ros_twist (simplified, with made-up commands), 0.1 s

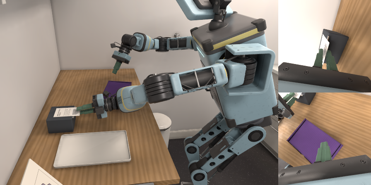R 618 -133 954, 36 43 -83, 76 -65 -1, 0. L 730 204 878, 96 22 -18, -17 -5 -98, 12. Base. Camera 417 1021 1409, 4 -89 -45, -100 -6 4

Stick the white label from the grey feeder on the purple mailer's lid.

right_twist: {linear: {x: 0.000, y: 0.000, z: 0.000}, angular: {x: 0.01, y: -0.01, z: 0.03}}
right_gripper: {position: 0.000}
left_twist: {linear: {x: 0.000, y: 0.000, z: 0.000}, angular: {x: 0.00, y: 0.00, z: 0.00}}
left_gripper: {position: 0.000}
cmd_vel: {linear: {x: 0.000, y: 0.000}, angular: {z: 0.00}}
